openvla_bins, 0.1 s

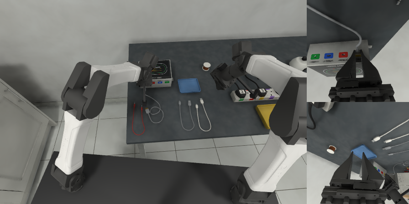R 328 -74 736, -18 11 98, -74 64 -21, 24. L -45 -93 831, -4 -11 99, -100 7 -3, 14. Camera 693, 0 -55 -84

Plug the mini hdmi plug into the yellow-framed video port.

128 128 128 128 128 128 82 128 128 128 128 128 128 122
